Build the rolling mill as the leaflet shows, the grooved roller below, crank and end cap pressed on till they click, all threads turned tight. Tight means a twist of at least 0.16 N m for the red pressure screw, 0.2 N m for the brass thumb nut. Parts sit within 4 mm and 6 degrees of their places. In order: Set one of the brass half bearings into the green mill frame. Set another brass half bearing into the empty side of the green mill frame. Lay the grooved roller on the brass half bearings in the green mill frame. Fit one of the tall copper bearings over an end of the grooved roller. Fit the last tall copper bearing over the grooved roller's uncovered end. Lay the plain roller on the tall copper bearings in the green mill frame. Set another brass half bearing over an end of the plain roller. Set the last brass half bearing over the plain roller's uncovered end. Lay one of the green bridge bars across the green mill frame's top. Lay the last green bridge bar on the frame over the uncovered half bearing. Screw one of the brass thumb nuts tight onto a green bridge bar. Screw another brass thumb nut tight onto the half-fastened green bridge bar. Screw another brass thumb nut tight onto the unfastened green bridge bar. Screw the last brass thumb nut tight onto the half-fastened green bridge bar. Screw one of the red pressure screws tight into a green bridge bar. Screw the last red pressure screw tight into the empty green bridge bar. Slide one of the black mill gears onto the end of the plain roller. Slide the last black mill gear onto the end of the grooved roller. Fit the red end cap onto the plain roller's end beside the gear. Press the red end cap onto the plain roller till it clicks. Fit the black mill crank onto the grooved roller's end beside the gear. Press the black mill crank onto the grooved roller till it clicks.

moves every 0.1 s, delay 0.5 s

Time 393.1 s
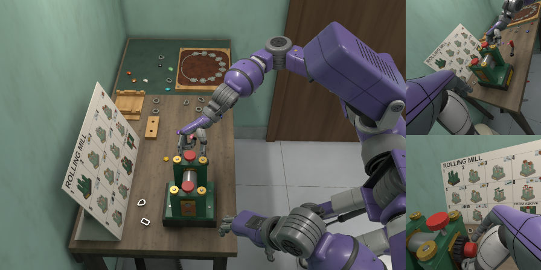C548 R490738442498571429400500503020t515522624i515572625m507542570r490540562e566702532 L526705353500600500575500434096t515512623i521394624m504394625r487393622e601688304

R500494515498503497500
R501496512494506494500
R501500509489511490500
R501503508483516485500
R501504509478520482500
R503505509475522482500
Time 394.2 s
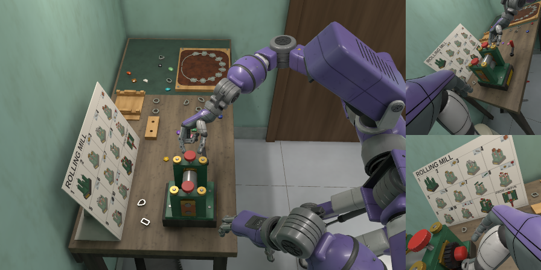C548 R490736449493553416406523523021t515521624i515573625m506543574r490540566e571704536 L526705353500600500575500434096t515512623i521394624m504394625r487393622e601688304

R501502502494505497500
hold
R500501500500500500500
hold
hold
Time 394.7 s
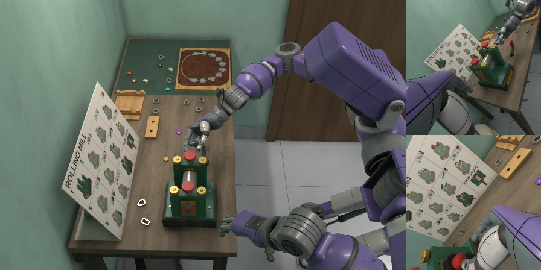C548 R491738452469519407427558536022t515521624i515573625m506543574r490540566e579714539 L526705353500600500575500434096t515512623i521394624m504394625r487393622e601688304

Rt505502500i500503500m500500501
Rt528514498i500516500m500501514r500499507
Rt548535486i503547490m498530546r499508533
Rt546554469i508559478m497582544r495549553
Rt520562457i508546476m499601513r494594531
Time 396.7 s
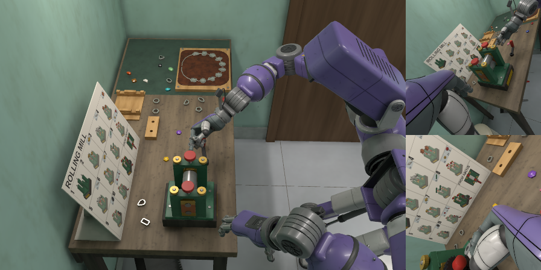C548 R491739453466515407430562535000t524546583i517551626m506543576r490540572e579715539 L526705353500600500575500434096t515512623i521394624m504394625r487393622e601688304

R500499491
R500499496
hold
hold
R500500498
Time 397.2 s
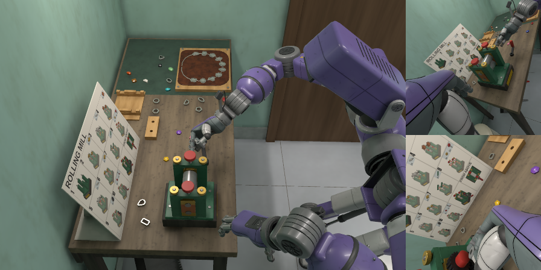C548 R491739449466515407430562535000t521544580i517548625m506543575r490540566e578716538 L526705353500600500575500434096t515512623i521394624m504394625r487393622e601688304

R499501495
R498501493
R498501493
R499500491
R500500489i500503501
R500499488
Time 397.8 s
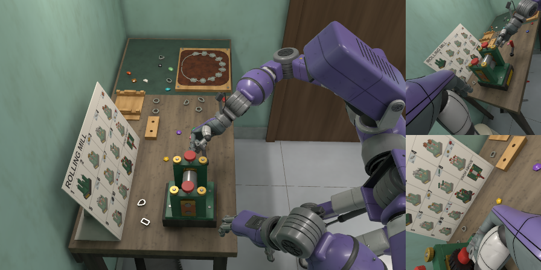C548 R491738447466515407430562535000t521544580i517547624m506543575r490540566e577717536 L526705354500600500575500434096t515512623i521394624m504394625r487393622e601688304

R500499487
R500499486i499503501
R500499486i499504501
R500499485
hold
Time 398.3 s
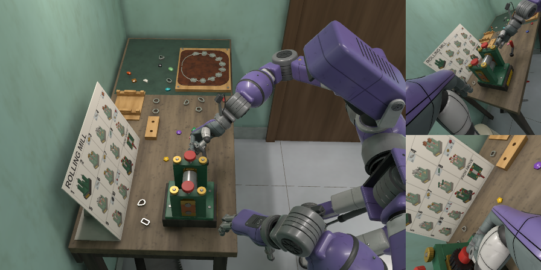C548 R490739446465515407430562536000t521544580i518545624m506543575r490540566e576718535 L526705354500600500575500434096t515512623i521394624m504394625r487393622e601688304

hold
Ri499505502
R500499484
Ri499506502
Ri499506502
R500499490i499507502
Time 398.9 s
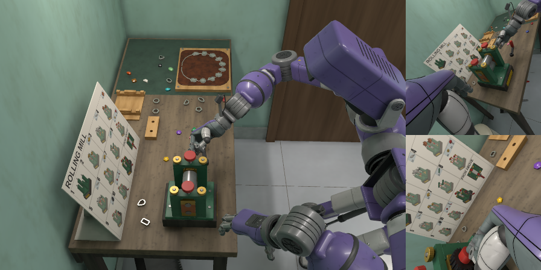C548 R490739446465515408430561537000t521544580i518545624m506543575r490540566e575719535 L526705354500600500575500434096t515512623i521394624m504394625r487393622e601688304

R501500502
R500500512i499507502
R499501521
R500500522i500501500
Ri500498499
Ri500498499
Ri500502501
Ri500502501
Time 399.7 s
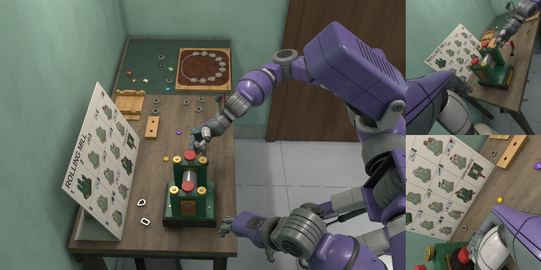C548 R491739447466515407430562535000t521544580i517549625m506543575r490540566e577718536 L526705353500600500575500434096t515512623i521394624m504394625r487393622e602688303

Rt500501502i499505501
Rt499498518i499518504m500501511
Rt497481538i501535504m499512532
Rt495458540i502547500m499542547
Rt495448523i506537497m501555537
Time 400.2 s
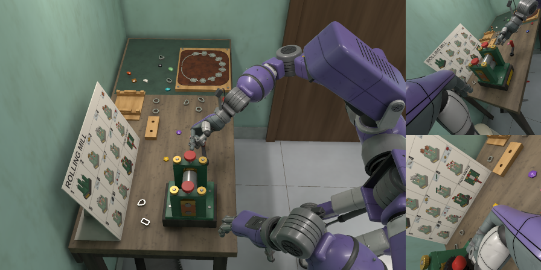C548 R491739453466515407430562535000t521544580i518546624m506543575r490540566e580716539 L526705353500600500575500434096t515512623i521394624m504394625r487393622e601688304

Rt497463506i506524495m502549516
Rt499482498m501527502
Rt500493499
Rt500497499
R501502502503498500500t500508501i500490501m500494500
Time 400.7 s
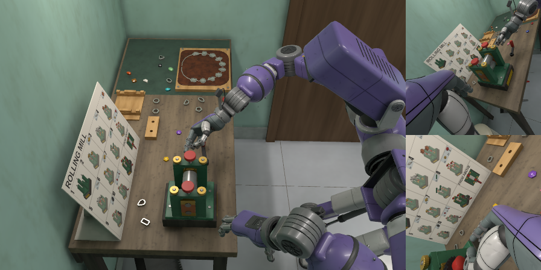C548 R491739453466515407430562535027t518527618i518582629m505556609r490540566e580716539 L526705353500600500575500434096t515512623i521394624m504394625r487393622e601688304

R503506506509493500500t500515502i500485502m500488500
R505509509518488500500t500516501i500485501m500488500
R506511510525483500500t500512500i500487500m500488500
R507512509530479501500t500511500i500489500m500488500
R507513508533476502500t500513500i500488500m500488500e485480494
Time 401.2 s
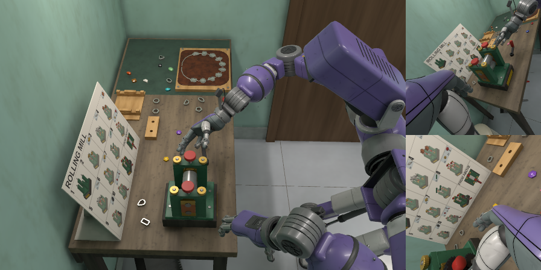C548 R491739453466515407430562535096t515489623i524606624m506606625r490540566e580716539 L526705353500600500575500434096t515512623i521394624m504394625r487393622e601688304

R506513506535476504500t500513500i500488500m500488500e483483491
R505513505534476506500i500495500m500488500e482484489
R506514504534476507500t500502500i500496500m500495500e483488488
R506515503534476509500t500502500i500498500m500495500
R507517502533476510500t500502499i500497499m500498499
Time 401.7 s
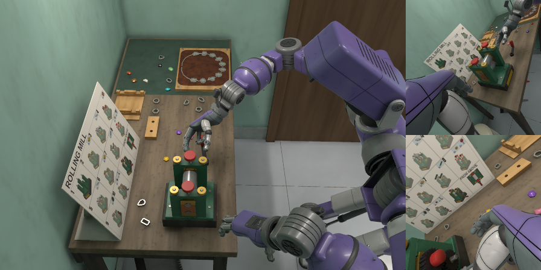C548 R494745457487545412421549537063t515508624i523584625m506588625r490540566e577708539 L526705353500600500575500434096t515512623i521394624m504394625r487393622e601688304

R506519501531477511500t500501500i500499500m500498500
R505519500527480511500t500503500i500498500m500498500
R504518500521484510500t500509499i500496500m500496499r500501498
R503514499514489507500t499500500i500501500m501500500r500501500
R502508499507494503500t500497500i500502500e497499497
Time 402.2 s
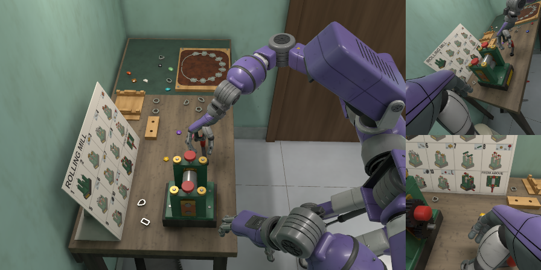C548 R498753461509585449406524523039t515520625i523573625m506574626r490540566e569701534 L526705353500600500575500434096t515512623i521394624m504394625r487393622e601688304

Rr500500501
Rm500501500
hold
R500501501
R502503501499499500500
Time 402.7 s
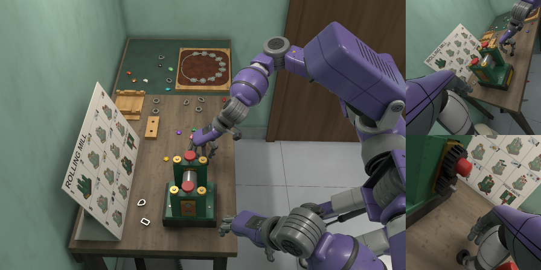C548 R500763463501600499400501492028t515527624i523569625m506570625r490540565e564702530 L526705353500600500575500434096t515512623i521394624m504394625r487393622e601688304

R503505501499498501500
R503505500500498501500
R501506500500499500500
R500506500
R500506500
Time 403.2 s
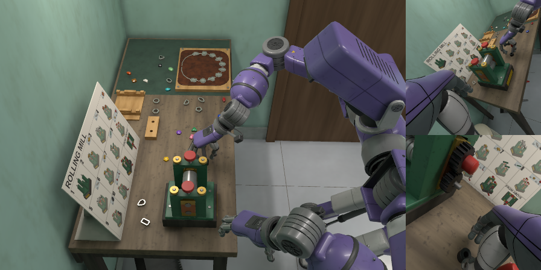C548 R500764463500600500400500490035t515522624i523572625m507572625r490541566e564701529 L526705353500600500575500434096t515512623i521394624m504394625r487393622e601688304

R500506500
R500506500
R500506500
R500505499
hold
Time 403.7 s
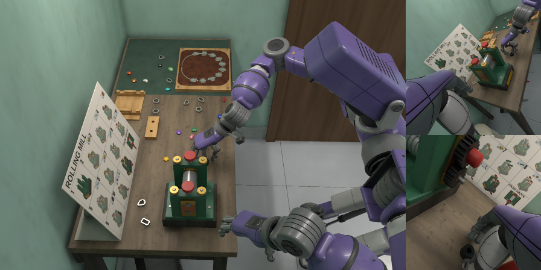C548 R501767463500600499401500488035t515522624i523572625m507572625r490541566e565703530 L526705353500600500575500434096t515512623i521394624m504394625r487393622e601688304

hold
hold
Rt500505500i500495500m500495500
Rt500511500i500489500m500489500
Rt500512500i500489500m500488500
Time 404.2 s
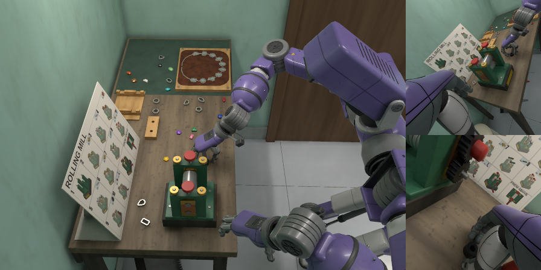C548 R501770463500600499401500488035t515522624i523572625m507572625r490541566e565704530 L526705353500600500575500434096t515512623i521394624m504394625r487393622e601688304

Rt500501500i500499500m500499500
Rt501508497i499498499m499497498r500500498
Rt502518494i499493497m499493496r500500497
Rt502523491i499489496m499489495r500500497
Rt502521492r500500497
Rt501521492i498488496m500488495r500500497
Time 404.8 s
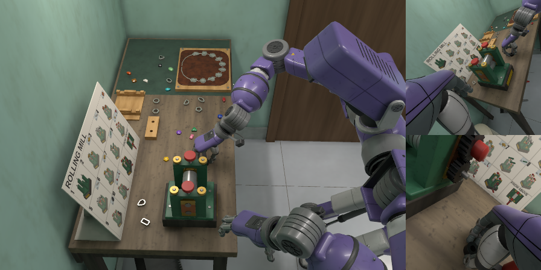C548 R501770463500600499401500488019t515529625i524563626m507563626r490541566e565704530 L526705353500600500575500434096t515512623i521394624m504394625r487393622e601688304

hold
Rr500501497
hold
hold
R500488501495500499500r500501497
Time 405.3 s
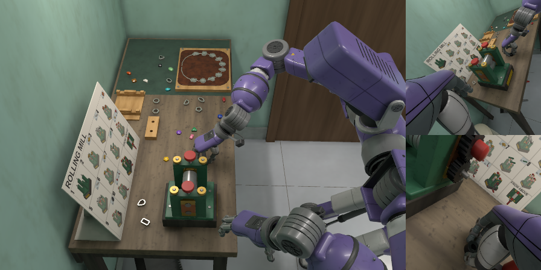C548 R501770463500600499401500488015t516533623i524563625m506563625r490541562e565704530 L526705353500600500575500434096t515512623i521394624m504394625r487393622e601688304

R499477502489501499500
R496470504479502498500e519489520
R494469506470502496500
R491469507464503496500
R490472504462504497500
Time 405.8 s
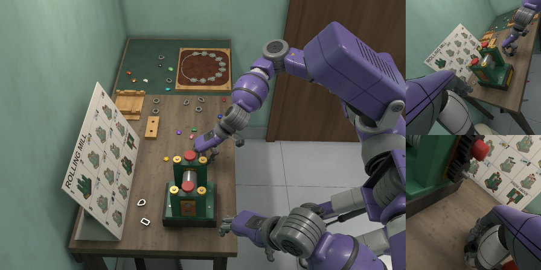C548 R501770463500600499401500488015t516532623i524562625m506563624r490542558e565704530 L526705353500600500575500434096t515512623i521394624m504394625r487393622e601688304

R488475501461504497500
R486479497461504498500
R485486491461505499500
R486493484461505499500
R489503477463504499500
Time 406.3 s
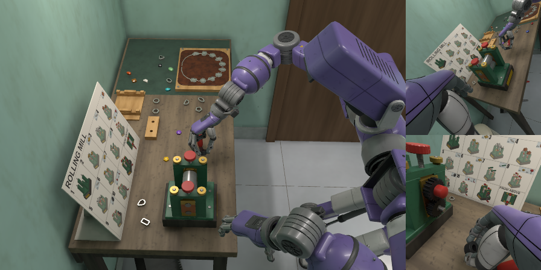C548 R499756464504591460400501491015t514532623i524562625m506563625r490542556e574701539 L526705354500600500575500434096t515512623i521394624m504394625r487393622e601688304

R493511474465504500500
R496516475471503500500
R499516479477503500500
R500509488487502500500
R500503496
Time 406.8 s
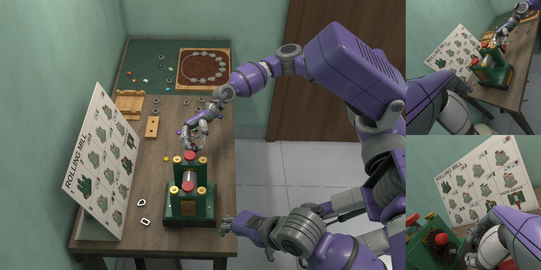C548 R492745457501538407400500499015t514532623i524562625m506563625r490542556e580715539 L526705354500600500575500434096t515512623i521394624m504394625r487393622e601688304

R500499500499500501500
Rt504521493r500501500
hold
R500499499
hold
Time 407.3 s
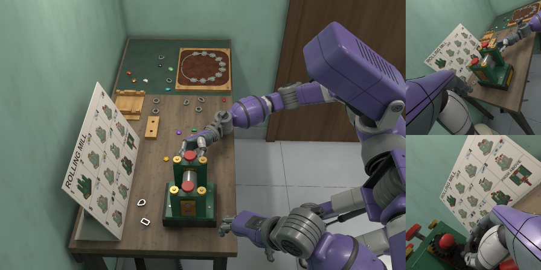C548 R490750447496500400400501504015t514532623i524562625m506563625r490542556e584745522 L526705353500600500575500434096t515512623i521394624m504394625r487393622e601688304

hold
R501499499
hold
hold
hold
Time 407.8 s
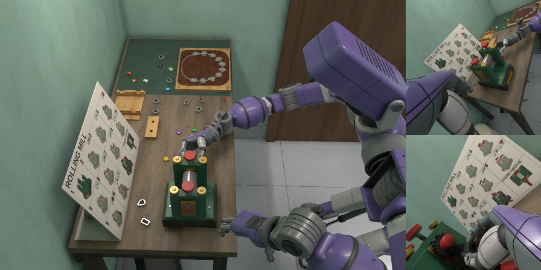C548 R490749447496499400400500504015t515532624i524562625m506563625r490543556e585746522 L526705353500600500575500434096t515512623i521394624m504394625r487393622e601688304

R500499499502499498500
R500499497506498496500
R500498496507499495500
R500500495
R500500494
R500500494501500499500
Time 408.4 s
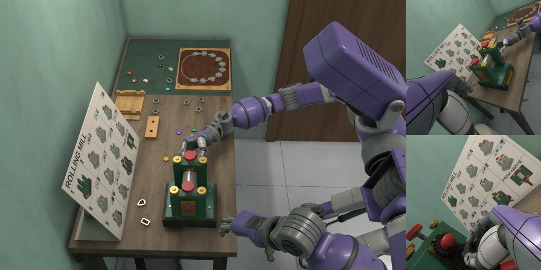C548 R490749447496499400400500504015t515532624i524562625m506563625r490543556e585746522 L526705353500600500575500434096t515512623i521394624m504394625r487393622e601688304

R500499494
R500499494
R500500494
R500500494
R500500496
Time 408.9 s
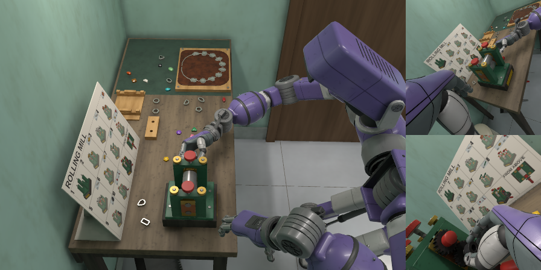C548 R490749444498506400400506502015t515532624i524562624m506563625r490543556e582740525 L526705353500600500575500434096t515512623i521394624m504394625r487393622e601688304

hold
R500500500
hold
hold
Rt504522492i498490497
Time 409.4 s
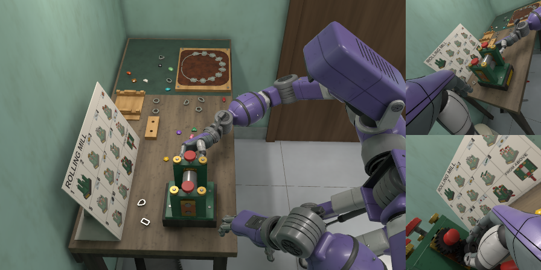C548 R490749442497507400400506503015t515532624i524562624m506563625r490543556e580739525 L526705354500600500575500434096t515512623i521394624m504394625r487393622e601688304

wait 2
R501500499t502513496i499494498m500493497
Rt500501500i500499500m500499500
Rt500499500i500501500m500501500
Rt500499500i500502500m500501500
Rt500498500i500502500m500502500
Rt500498500i500502500m500503500
Rt500493500i500508500m500507500r500499503
Ri500509500m500507500r500498506
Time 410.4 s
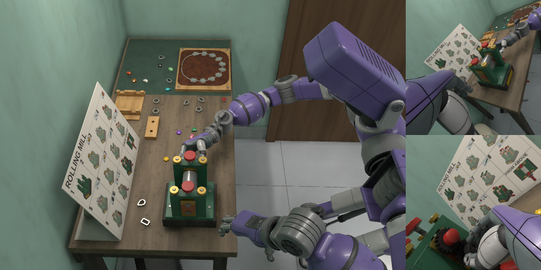C548 R490749442498507400400506503017t515531624i524562625m506563625r490543556e580739525 L526705354500600500575500434096t515512623i521394624m504394625r487393622e601688304

Ri500508500m500504500r500497507
Ri500502500r500498506
Rt501499500i500499500r500499504
hold
R500500502
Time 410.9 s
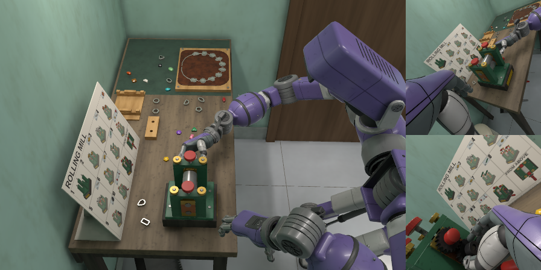C548 R490749442498507400400506502025t514527624i524566625m506568625r490543557e580739525 L526705353500600500575500434096t515512623i521394624m504394625r487393622e601688304

R500500506r500500501
R501500511499501499500
R502501513498505497500
R504502512497510495500
R505503510496514493500
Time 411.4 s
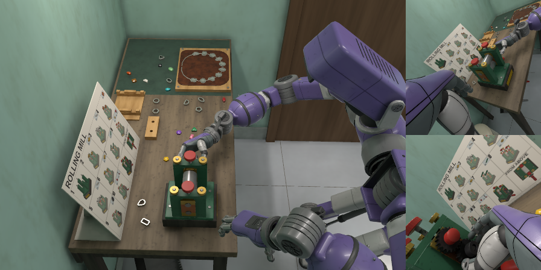C548 R490749442498507400400506502035t515522624i524572625m506572625r490540565e580739525 L526705353500600500575500434096t515512623i521394624m504394625r487393622e601688304

R505503507495516492500
R505501506495516493500
R505502505495515493500
R503502504497511495500
R502502503498507496500
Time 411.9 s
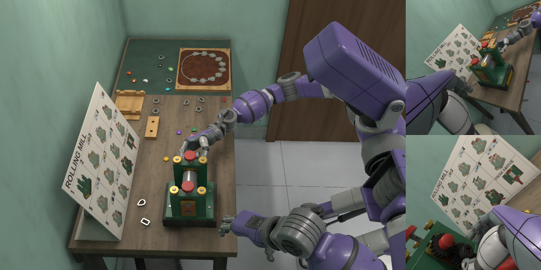C548 R491750448488504401401512512035t515522624i524572625m506572625r490540566e584738528 L526705354500600500575500434096t515512623i521394624m504394625r487393622e601688304

hold
hold
hold
hold
hold
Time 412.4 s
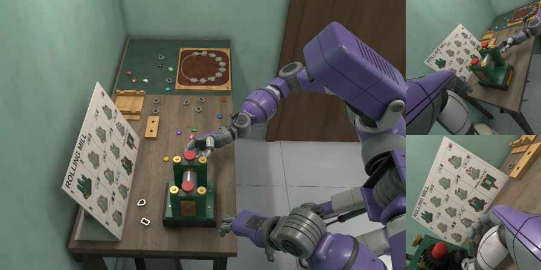C548 R492751450465500406409524534035t515522624i524572625m506572625r490540566e586733534 L526705353500600500575500434096t515512623i521394624m504394625r487393622e601688304

hold
R500500501
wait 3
Rt503501501i500503501
Rt526513499i501516501m500510503r500499505
Rt546534487i502543493m500533503r499506530
Rt547553470i503561477m499565489r495544553
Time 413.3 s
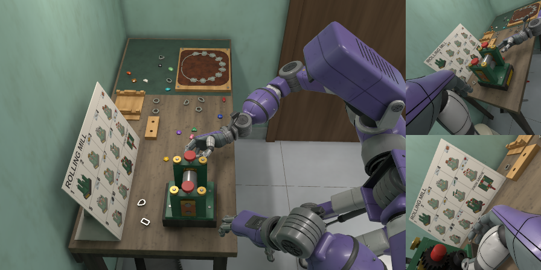C548 R492751451463500407410526535035t515522624i524572625m506572625r490540566e586732535 L526705353500600500575500434096t515512623i521394624m504394625r487393622e601688304

Rt523561457i501546478m498564477r493590535
Rt494552461i500524483m498543476r494593501
Rt485531476i500507493r498557481
Rt491509494i499502497m499500500
Rt498494506i494483514m499477516r500502499
Rt495479513i491450526m499431518r501466517
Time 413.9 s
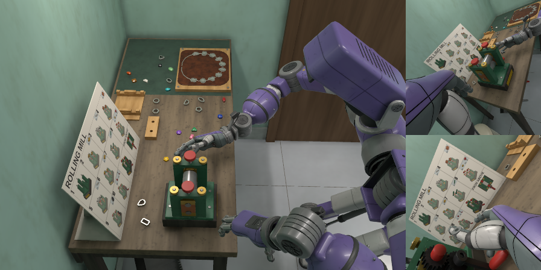C548 R492751451463500407410526535047t568563605i526626613m506623624r487562614e586732535 L526705353500600500575500434096t515512623i521394624m504394625r487393622e601688304

Rt484466512i492422522m501404484r505417505
Rt471457502i497434509m503423455r507408464
Rt472462495i501457497m502465456r505442447
Rt481476494
Rt490489497i500493498m500498493
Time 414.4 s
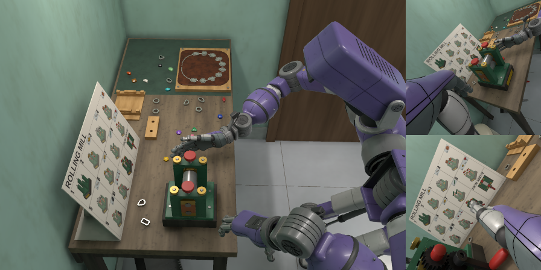C548 R492751451463500407410526535019t558598579i522630611m504635617r483638605e586732535 L526705353500600500575500434096t515512623i521394624m504394625r487393622e601688304

Rt497498498i500495499m500500496r500500496
R500500497t497498498i500498500m500500497
R500499492t499499499
R500499489t499499499
R500499489t499499499
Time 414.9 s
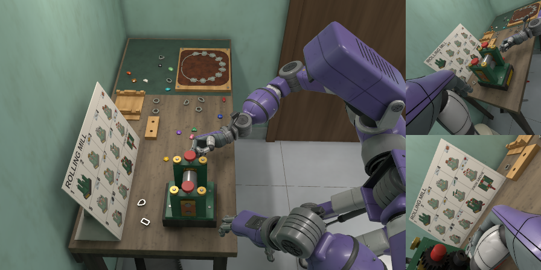C548 R492751451463500407410526535000t526548584i517551625m506544579r490540570e586732535 L526705353500600500575500434096t515512623i521394624m504394625r487393622e601688304

R500500492
hold
hold
hold
R500499499
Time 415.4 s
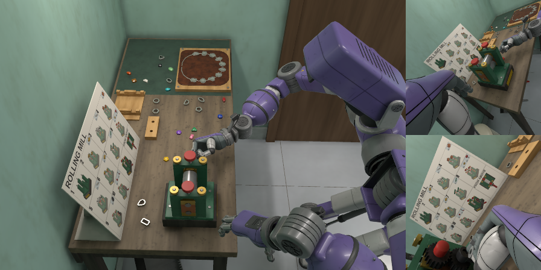C548 R492751448463500407410526535000t522545581i517547624m506543575r490540566e584732534 L526705353500600500575500434096t515512623i521394624m504394625r487393622e601688304

R500499496
R500499493
R500500492
R501500491i500498500
R501500488
R501500487i500501500
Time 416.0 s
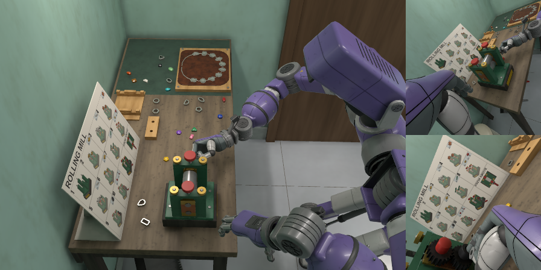C548 R492750446463500407410526535000t521544580i517547624m506543575r490540566e583732533 L526705353500600500575500434096t515512623i521394624m504394625r487393622e601688304

R501500486
hold
R502499485
R502500484
Ri499503501
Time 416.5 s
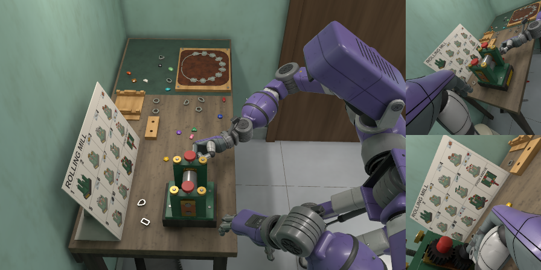C548 R492750445462500408411526537000t521544580i518545624m506543575r490540566e582732532 L526705354500600500575500434096t515512623i521394624m504394625r487393622e601688304

Ri499504501
hold
Ri499505502
hold
hold
R502500495i499506502
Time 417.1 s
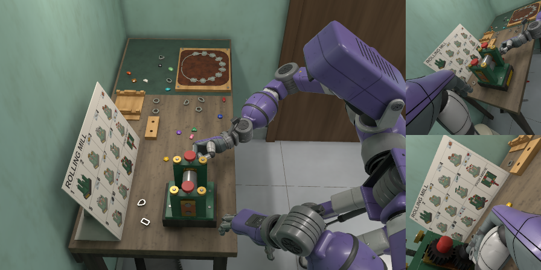C548 R492750445461500408411525537000t521543580i518545623m506543575r490540566e582732532 L526705354500600500575500434096t515512623i521394624m504394625r487393622e601688304

R502499507i499507502
R500498521
R499495533i499502501
R499489540i500499500
R498482540i500498499
R496477537
R496475533
R497479525e506479512
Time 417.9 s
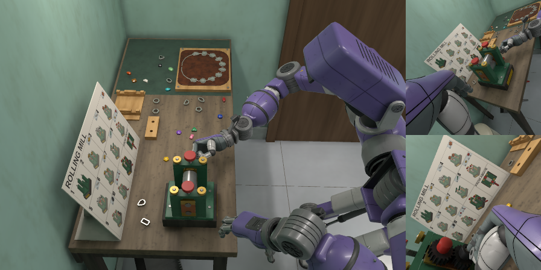C548 R492750448464500407410526535000t521544580i517550625m506543575r490540566e584731534 L526705353500600500575500434096t515512623i521394624m504394625r487393622e601688303

R498484518
R499492509
R499497503
hold
hold
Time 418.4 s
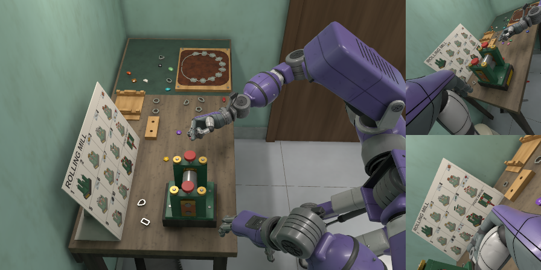C548 R491741468463500407410526535000t521544580i517548624m506543575r490540566e592722543 L526705353500600500575500434096t515512623i521394624m504394625r487393622e601688304

Ri500498500
Rt500501508i499507502m500500504r500500501
Rt498492529i499526505m499502520r500498514
Rt496468542i501541503m498522541r499508537
Rt495449533i501544499m498555544r498544553
Rt497455514i502531496m499553528r498561540
Rt499472500i504518496m500539508r499551516
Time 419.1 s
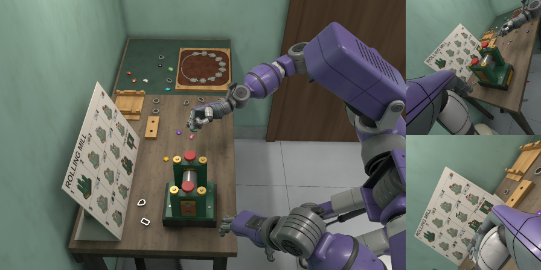C548 R491736472463500407410526535000t521544580i517548624m506543575r490540566e593718545 L526705353500600500575500434096t515512623i521394624m504394625r487393622e601689304

Rm500517500r500526500
Rr500513498
Ri501503499
hold
Ri500503499
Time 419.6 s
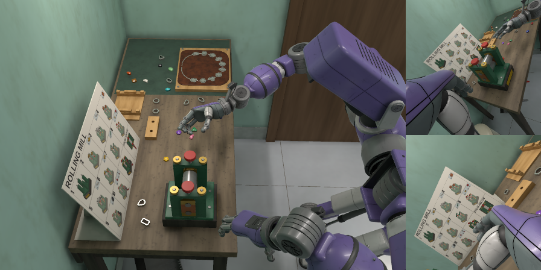C548 R490736472463500407410526535079t516499625i517598626m504589626r488577622e593718545 L526705353500600500575500434096t515512623i521394624m504394625r487393622e601689304

hold
hold
hold
hold
hold
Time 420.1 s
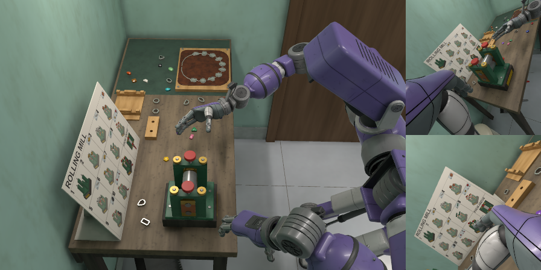C548 R491736472463500407410526535096t516488623i521604625m504606626r488607622e593718545 L526705353500600500575500434096t515512623i521394624m504394625r487393622e601689304

hold
hold
hold
hold
hold
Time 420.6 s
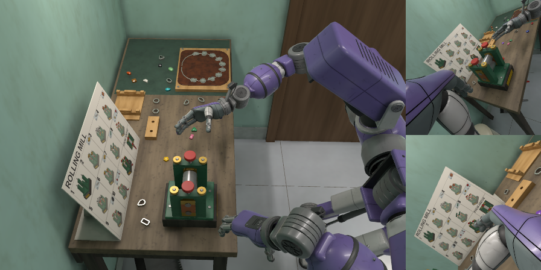C548 R491736472463500407410526535096t516488623i521606624m504606626r488607622e593718545 L526705353500600500575500434096t515512623i521394624m504394625r487393622e601689304

hold
hold
hold
hold
hold
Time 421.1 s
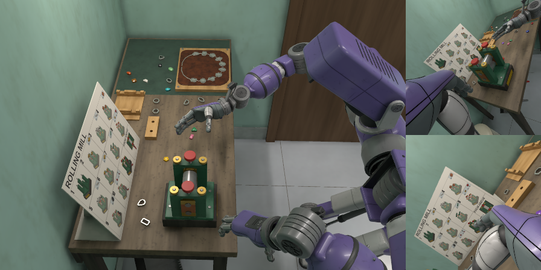C548 R491736472463500407410526535096t516488623i521606624m504606626r488607622e593718545 L526705353500600500575500434096t515512623i521394624m504394625r487393622e601689304

done
